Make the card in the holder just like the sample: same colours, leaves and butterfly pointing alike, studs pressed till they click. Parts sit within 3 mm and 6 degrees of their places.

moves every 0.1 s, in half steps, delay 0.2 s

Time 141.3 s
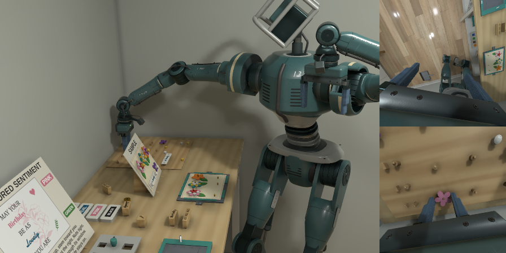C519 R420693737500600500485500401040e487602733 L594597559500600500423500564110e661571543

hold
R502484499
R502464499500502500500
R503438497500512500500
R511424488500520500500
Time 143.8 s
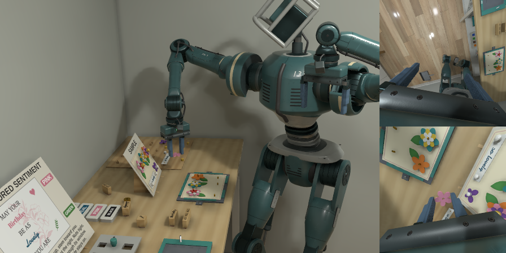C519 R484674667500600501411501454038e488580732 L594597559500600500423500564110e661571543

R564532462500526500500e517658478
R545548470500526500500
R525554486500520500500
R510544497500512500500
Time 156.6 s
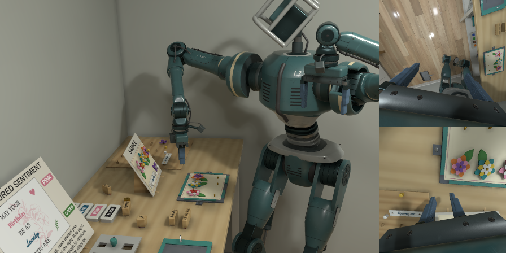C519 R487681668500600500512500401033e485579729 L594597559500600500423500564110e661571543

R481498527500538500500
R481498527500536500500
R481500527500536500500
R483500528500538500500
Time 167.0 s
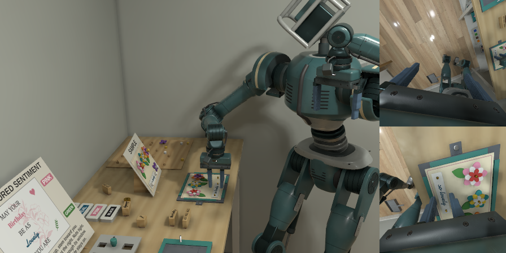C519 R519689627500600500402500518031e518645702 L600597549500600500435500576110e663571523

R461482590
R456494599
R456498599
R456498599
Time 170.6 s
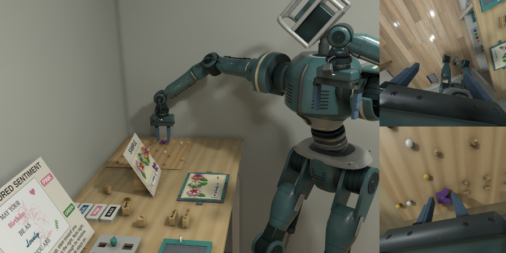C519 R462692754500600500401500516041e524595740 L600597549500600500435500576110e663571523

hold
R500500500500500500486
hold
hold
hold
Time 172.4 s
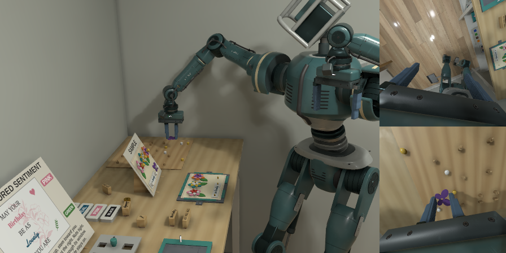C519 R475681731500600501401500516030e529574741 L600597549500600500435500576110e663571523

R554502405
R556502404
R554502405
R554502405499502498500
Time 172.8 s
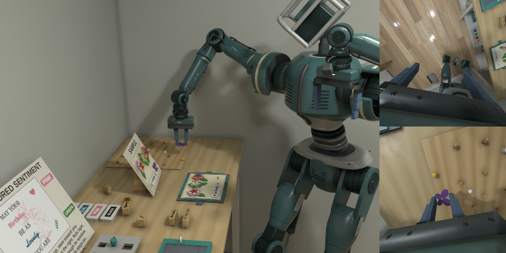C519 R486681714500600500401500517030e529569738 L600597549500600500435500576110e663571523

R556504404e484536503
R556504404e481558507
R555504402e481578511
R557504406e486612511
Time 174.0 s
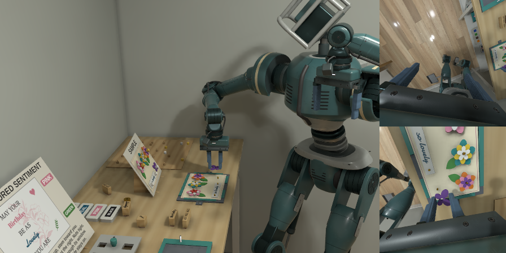C519 R521684654500600500402500519030e523628730 L600597549500600500435500576110e663571523

hold
R500502500
hold
hold
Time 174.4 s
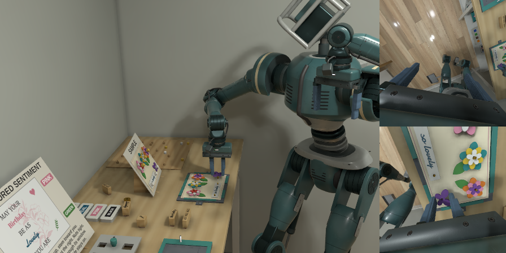C519 R522689652500600500402500519030e523632728 L600597549500600500435500576110e663571523

R498506501
R496512502
R498516501
R500516500
R500512500
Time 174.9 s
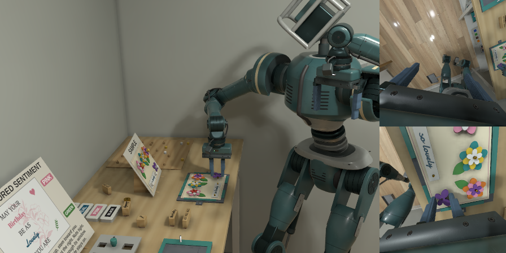C519 R522690652500600500402500519030e524633728 L600597549500600500435500576110e663571523

R500508500500500500510
R500504500500500500507
hold
hold
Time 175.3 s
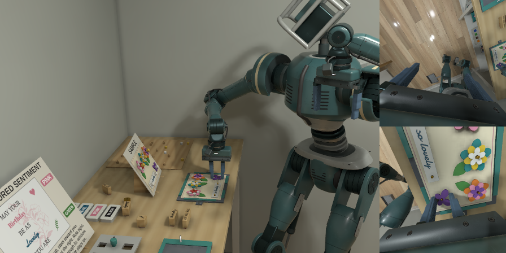C519 R522693652500600500402500519030e524633728 L600597549500600500435500576110e663571523

hold
hold
R500484500
R499466503500500500486
R486450518500496500500
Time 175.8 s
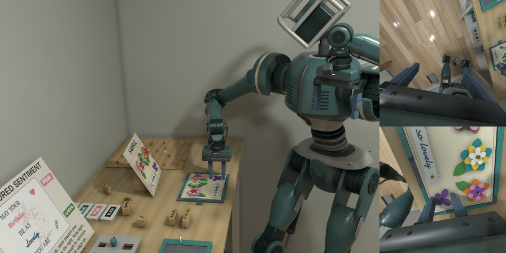C519 R522693652500600500402500519037e524634728 L600597549500600500435500576110e663571523

R470446539500490500500
R453460563500488500500
R441480580500488500500
R435492587500488500500
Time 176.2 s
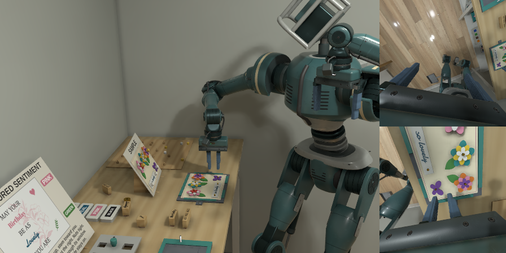C519 R517683658500600500401500514023e522624732 L600597549500600500435500576110e663571523

R433494588500488500500
R432496588500488500500
R432496588500490500500
R433500588499490503500
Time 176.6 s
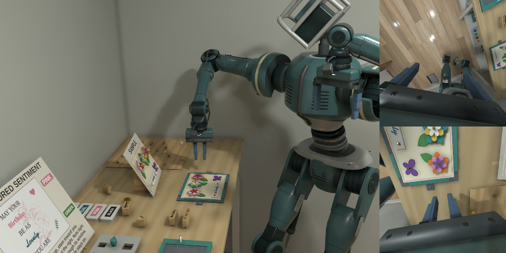C519 R504681676501600500400501505023e522591739 L600597549500600500435500576110e663571523

R435506587499488503500
R448518572500486500500
R461530557502486499500
R478538533
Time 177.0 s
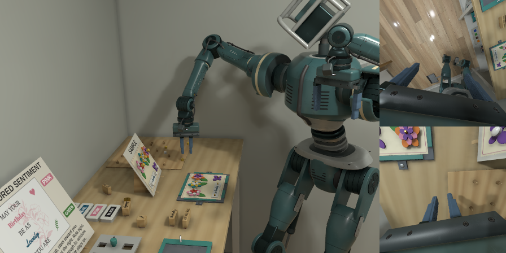C519 R490683694500600500400500497023e524575737 L600597549500600500435500576110e663571523

R491538513501494502500
R499524503
hold
hold
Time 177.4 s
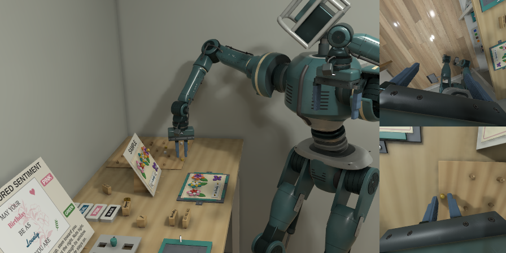C519 R486689700500600500400500491023e523580738 L600597549500600500435500576110e663571523

R502508504
R503518505
R503518505
R501512502
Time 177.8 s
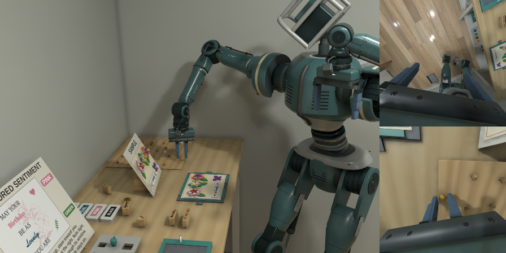C519 R486691700500600500400500490023e523581738 L600597549500600500435500576110e663571523

R500506500
hold
hold
R500502500500500500477
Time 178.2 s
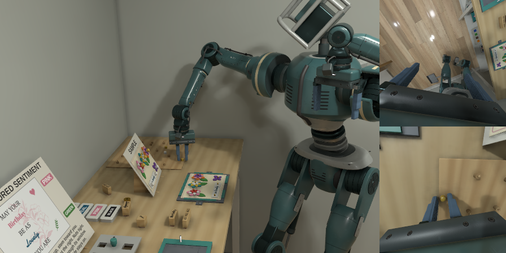C519 R486694701500600500400500491023e523584738 L600597549500600500435500576110e663571523

hold
hold
hold
hold
hold
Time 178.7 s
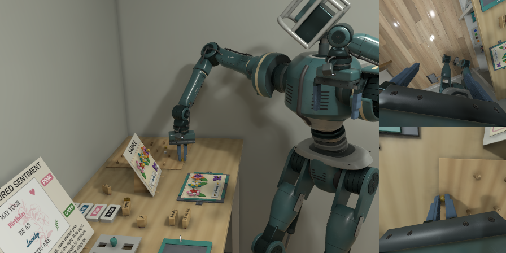C519 R486694701500600500400500491012e523584738 L600597549500600500435500576110e663571523

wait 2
R500482500
R501464497
R502450481500504500500
R506444462499508498500
R507456432499510498500
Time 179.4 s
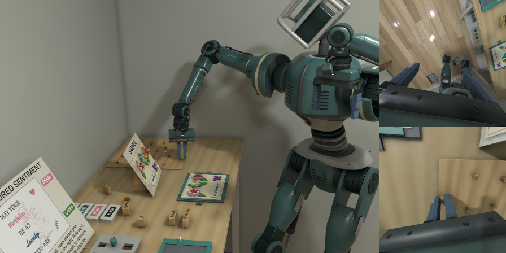C519 R486690701499600500400499490012e523580738 L600597549500600500435500576110e663571523

R514478409499508498500
R517496396501508497500
R517502396500508500500
R516504399500510500500e498684487
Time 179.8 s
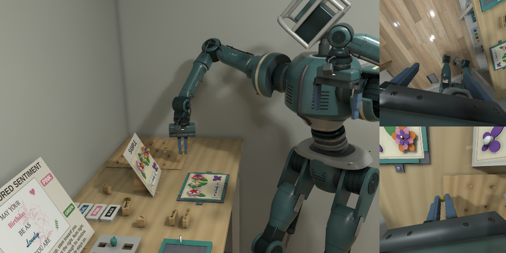C519 R488681687500600500400500496012e523581738 L600597549500600500435500576110e663571523

R514502400500510500500
R514502396500510500500
R517504396500508500500
R516502395501508502500
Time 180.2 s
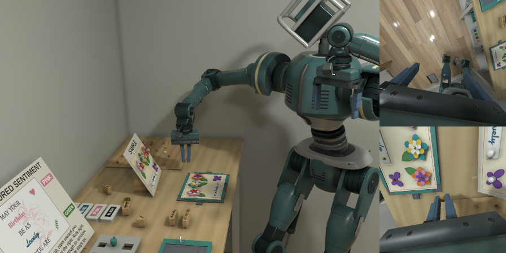C519 R491681666500600500400500504012e521616735 L600597550500600500435500576110e663571523

R516502399501508502500
R516502399500508500500
R512502405500510500500e482532411
R511506417500510500500e481514425
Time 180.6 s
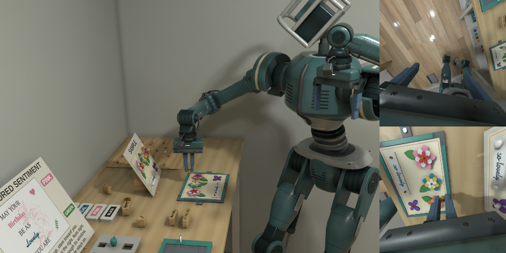C519 R494681647500600500400500510012e517635715 L600597549500600500435500576110e663571523

R509510431498508501500e488510439
R506516453498506501500
R505518473
R503514488
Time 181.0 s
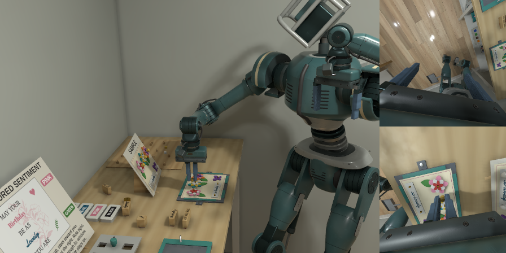C519 R497682626500600500401500517012e514640698 L600597549500600500435500576110e663571523

hold
hold
hold
R502502499
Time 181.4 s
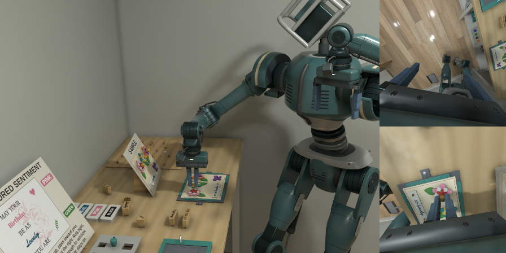C519 R498685622500600500402500518012e514642695 L600597549500600500435500576110e663571523

R504506498
R504512498
R502514499
R500514500
R500514500
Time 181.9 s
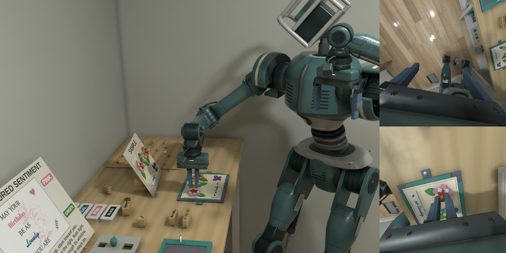C519 R498686622500600500402500518012e514642695 L600597549500600500435500576110e663571523

R500516500
R500516500
R500520500
R500526500
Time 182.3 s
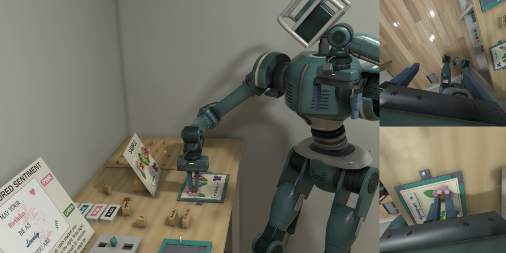C519 R498689622500600500402500518012e515643695 L600597549500600500435500576110e663571523

R501526502
hold
hold
R501510502
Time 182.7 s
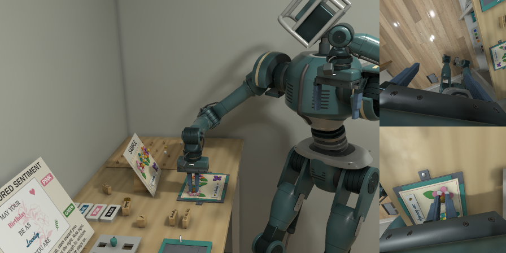C519 R498690622500600499402500518012e515643695 L600597549500600500435500576110e663571523

R501502502502502499510
R501502502502502499507
hold
hold
hold
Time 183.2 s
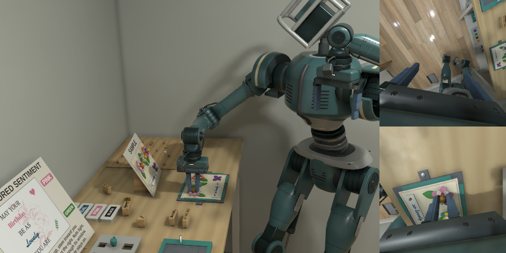C519 R498690622500600500402500519019e515643695 L600597549500600500435500576110e663571523

hold
R503484501
R500468504500500500504
R492458528
R484462559500504500500
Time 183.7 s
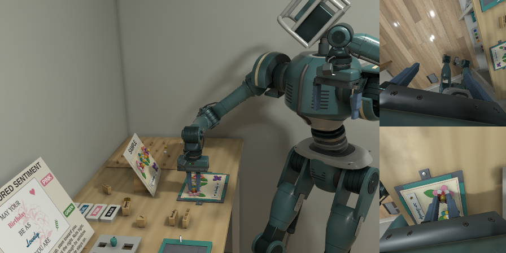C519 R499688622500600500402500519019e515643695 L600597549500600500435500576110e663571523

R477474586500506500500
R473488600499506498500
R471496605499506498500e516456594
R470498608500506500500e522448592
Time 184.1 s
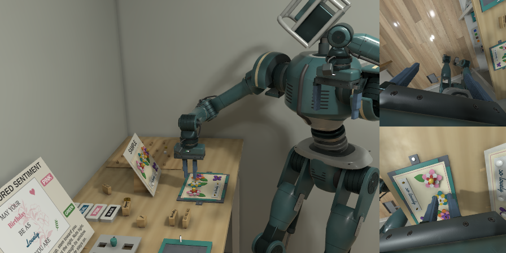C519 R495681636500600500402500522023e514638705 L600597549500600500435500576110e663571523

R471500610500506500500
R471500610502506499500
R470500608502506499500
R468498609500506500500
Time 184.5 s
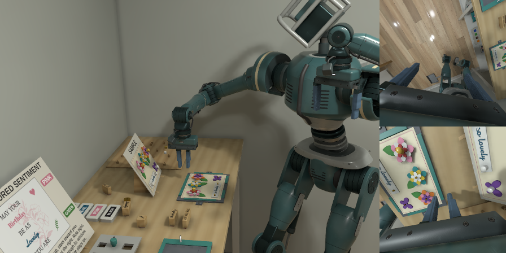C519 R488681659500600499403500526023e518626726 L600597549500600500435500576110e663571523

R468496609500506500500
R469496606501506502500
R469496606501506502500
R470496608499506503500
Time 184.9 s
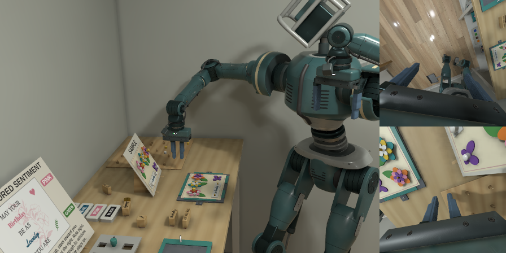C519 R483681679501600500404501530023e522602738 L600597549500600500435500576110e663571523

R469496610499506503500
R469496610500506500500
R470498608500506500500
R472500607500506500500
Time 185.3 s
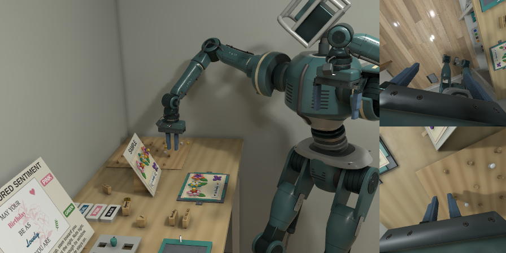C519 R476681701500600500406500533023e523579738 L600597549500600500435500576110e663571523

R472502609502506499500
R473506602503506501500
R479520586
R483532566500504500500
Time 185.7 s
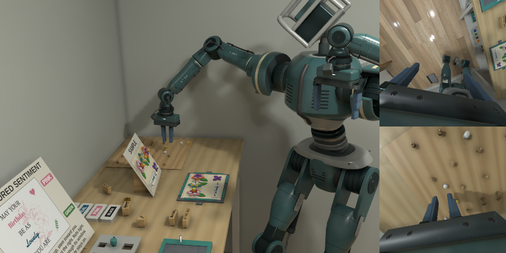C519 R470681724500600500407500538023e525577739 L600597549500600500435500576110e663571523

R490540540500504500500
R496538515
R499524503
hold
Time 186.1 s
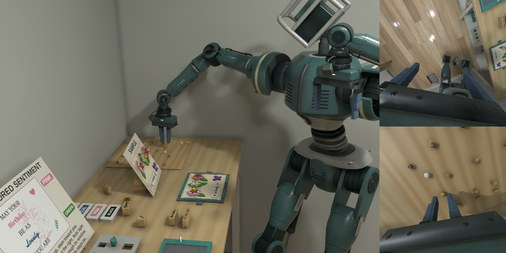C519 R466689739500600499409500541023e525584740 L600597549500600500435500576110e664571523

hold
hold
R501510502
R503520501
R503522501
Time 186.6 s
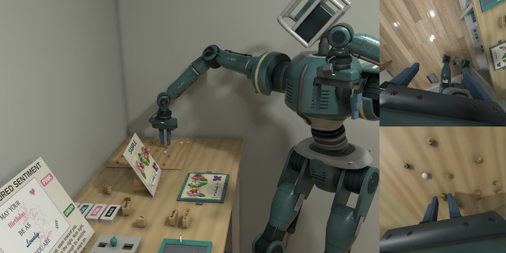C519 R466691739500600500409500541023e524587740 L600597549500600500435500576110e663571523

R500516500
hold
hold
hold
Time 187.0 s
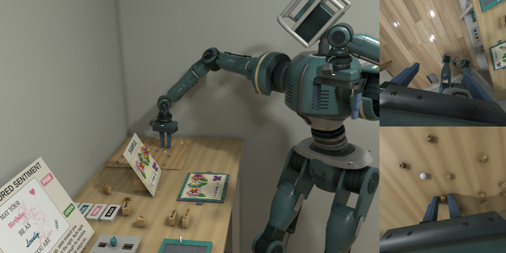C519 R466695739500600500409500541023e524590740 L600597549500600500435500576110e663571523

R500500500500502500477
hold
hold
hold
hold
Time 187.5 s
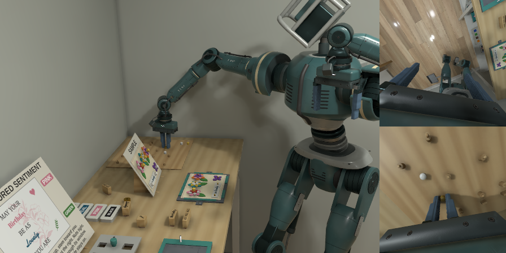C519 R466695739500600500409500542013e524590740 L600597549500600500435500576110e663571523

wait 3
R500484500
R501466497
R506446484500502500500
R513438463500506500500
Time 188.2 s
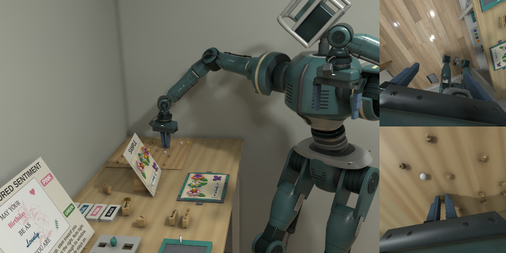C519 R466694739500600500409500542012e524589740 L600597549500600500435500576110e663571523

R520454435500508500500
R528476411499508498500
R534492399499506498500
R533498398499506498500
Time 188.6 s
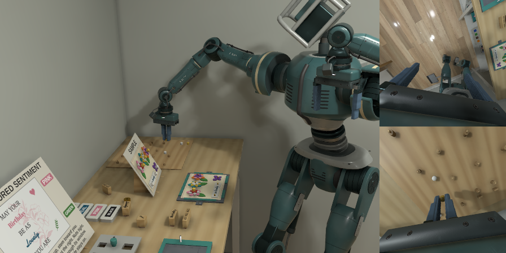C519 R468682731499600500411499545012e526578739 L600597549500600500435500576110e663571523

R534502395498508501500
R534504395498508501500
R532502396499508498500
R534504395499508498500
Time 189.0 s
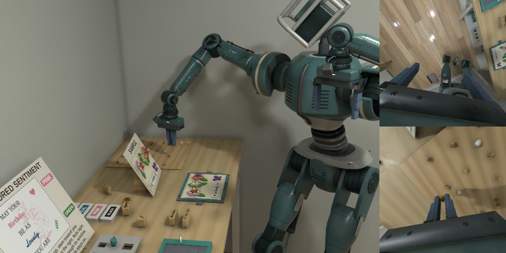C519 R476681710500600500413500549012e524574737 L600597549500600500435500576110e663571523

R536504394499508498500
R536504396499506498500e494612516
R532504409499506498500e512658521
R528504420498508501500e514664502
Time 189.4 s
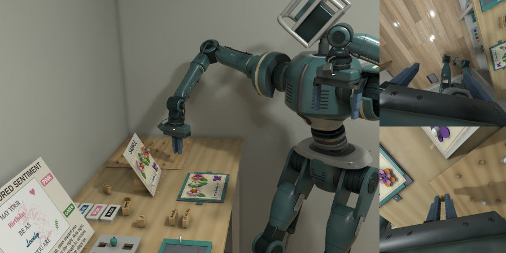C519 R482681690500600500416500553012e521582736 L600597549500600500435500576110e663571523

R526502412498506501500e503648470
R533504407502506499500e492628446
R533500398502506499500
R534502399500508500500
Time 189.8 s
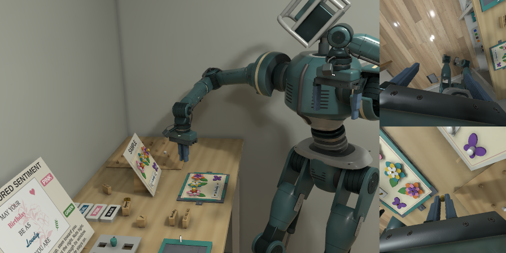C519 R490682670500600500419501559012e523615736 L600597549500600500435500576110e663571523

R533504407500508500500
R527506418500506500500
R522512436500506500500
R514522460
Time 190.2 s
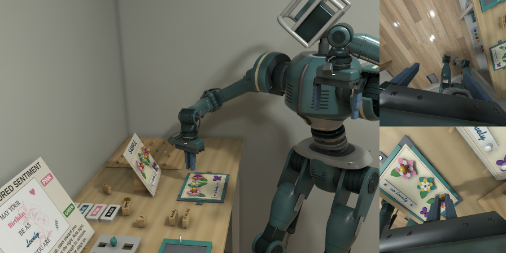C519 R496681649500600500422500563012e519634720 L600597549500600500435500576110e663571523

R507522479498502501500
hold
hold
R500500500
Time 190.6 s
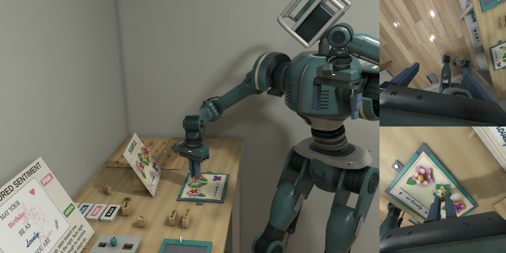C519 R500685639500600500424500565012e519641711 L600597549500600500435500576110e663571523

hold
R500504500
R498510501
R498514501
R498516501
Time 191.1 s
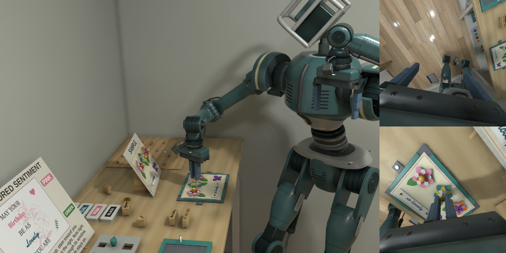C519 R500685638500600500424500565012e519641711 L600597549500600500435500576110e663571523

R500516500
R501518502
R501518502
R501524502
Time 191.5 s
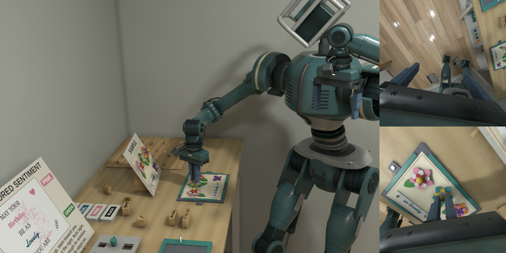C519 R499689638500600500424500565012e519641711 L600597549500600500435500576110e663571523

R501528502
hold
hold
hold
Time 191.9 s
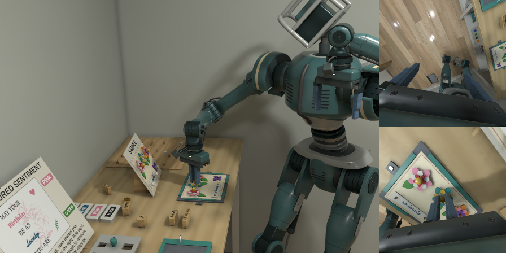C519 R499690638499600499424500565013e520642711 L600597549500600500435500576110e663571523

R501510502
R501502502502500499510
R501502502502500499508
R503502501
hold
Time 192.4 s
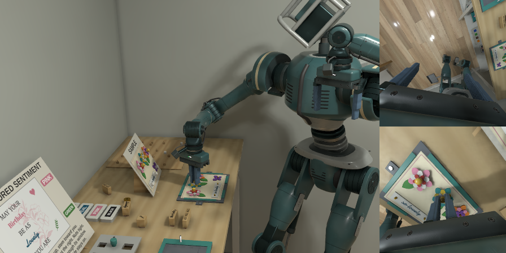C519 R499690638500600499424500565014e520642711 L600597549500600500435500576110e663571523

hold
hold
R502484499
R500468504500500500503
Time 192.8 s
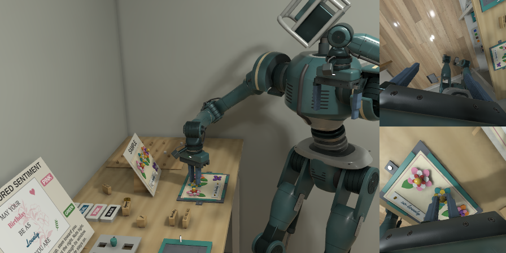C519 R499690639500600500424500565019e520642711 L600597549500600500435500576110e663571523

R497458530500502500500
R496462562500506500500
R494474589500506500500e517446585
R492488604499506498500
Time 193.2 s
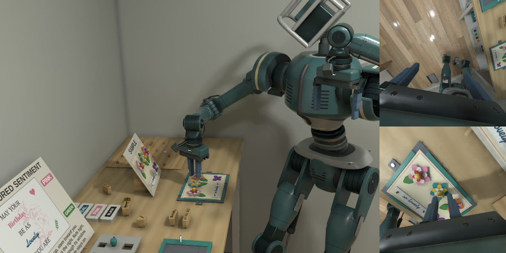C519 R499685641500600500425500566022e519639713 L600597549500600500435500576110e663571523

R492496599499506498500
R494498589500506500500
R493500579
R494498565500502500500
